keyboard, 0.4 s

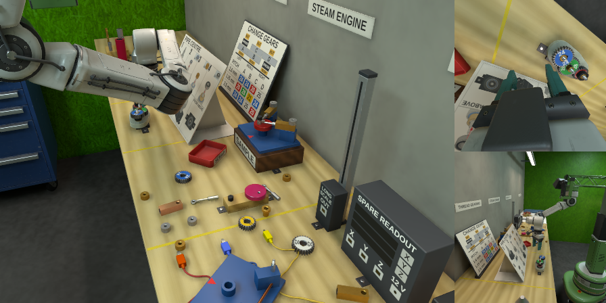R -266 568 1200, 0 100 1, -86 0 51, 61. Base. Camera 683, 0 54 84, 100 0 0

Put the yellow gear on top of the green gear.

> d52 f3 s81 q5
